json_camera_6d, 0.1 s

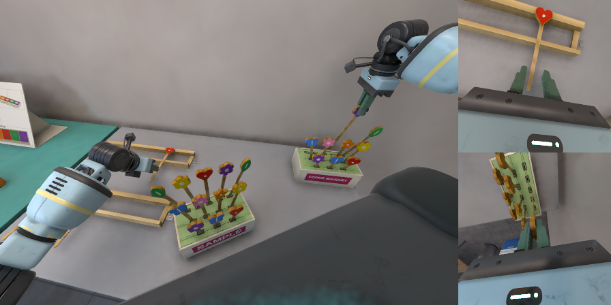R 447 -144 568, 4 72 69, 14 -69 71, 10. L -310 61 660, 9 24 97, 99 12 -12, 32. Base. Head -21 43. Camera 575, 0 -73 -69
{"right": {"position": [0.447, -0.144, 0.568], "rotation": [-0.989, -0.068, 0.133, 0.143, -0.691, 0.709], "gripper": 0.010}, "left": {"position": [-0.310, 0.061, 0.660], "rotation": [0.144, -0.963, 0.226, 0.986, 0.120, -0.117], "gripper": 0.032}, "base": [0.000, 0.000, 0.000], "head": [-0.371, 0.759]}

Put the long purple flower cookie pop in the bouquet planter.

{"right": {"position": [0.468, -0.132, 0.565], "rotation": [-0.989, -0.067, 0.135, 0.144, -0.690, 0.709], "gripper": 0.009}, "left": {"position": [-0.311, 0.065, 0.670], "rotation": [0.137, -0.964, 0.227, 0.987, 0.114, -0.111], "gripper": 0.032}, "base": [0.000, 0.000, 0.000], "head": [-0.370, 0.759]}
